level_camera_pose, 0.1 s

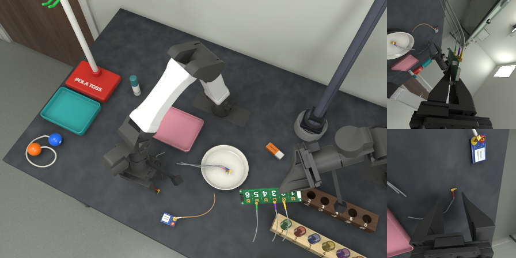R -121 1014 301, 1 98 -21, -41 -19 -89, 45. L 213 816 227, -91 37 -18, -21 -79 -57, 4. Camera 1048, -1 90 44, 100 1 0
R470753325501598479459481411045 L553704307409537482479421443004

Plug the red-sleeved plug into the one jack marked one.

R469758325503598481459484410015 L553704307409537482479421443000
